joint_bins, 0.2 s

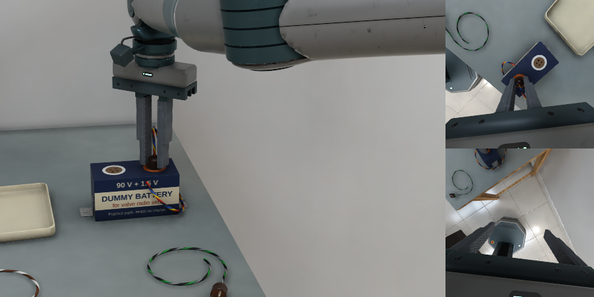R joints 122 29 -118 118 -70 69 -102, 509 -119 287, 0 0 -100, 0 -100 0, 128. L joints 80 9 -89 53 -98 83 137, 758 58 92, 0 0 -100, 100 4 0, 21. Torso joints 804. Camera 252 971 541, 36 -85 -38, -91 -40 4

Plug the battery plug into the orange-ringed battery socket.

128 128 128 128 128 128 128 255 127 127 128 126 128 128 127 95 128
